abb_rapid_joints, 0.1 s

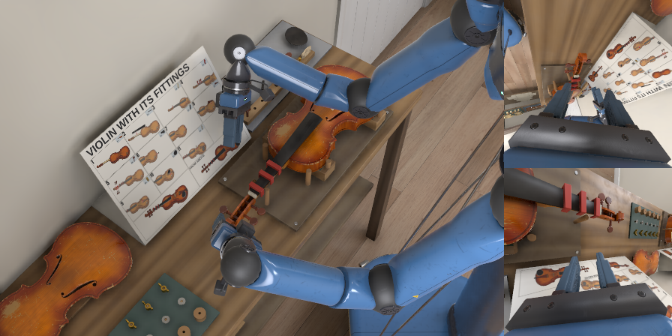R joints 15 27 85 39 -111 20, 591 -219 980, 10 58 -81, 33 75 57, 32. L joints 4 25 97 51 -108 -101, 579 82 1061, 10 -73 -67, 83 -31 47, 62. Torso joints 720. Base. Camera 510 837 2378, 2 -57 -82, -100 -1 -2
T_ROB_R: MoveAbsJ [15.1,27.0,84.9,38.6,-110.7,20.3], vmax, fine, tool0;
T_ROB_R: g_MoveTo 32.1;
T_ROB_L: MoveAbsJ [3.6,25.4,97.2,51.2,-108.3,-101.5], vmax, fine, tool0;
T_ROB_L: g_MoveTo 61.6;
Set_torso [719.5];
Set_base [0.0,0.0,0.0];

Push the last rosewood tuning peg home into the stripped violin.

T_ROB_R: MoveAbsJ [21.0,25.4,86.8,42.6,-110.2,2.4], vmax, fine, tool0;
Set_base [0.0,-0.1,0.0];
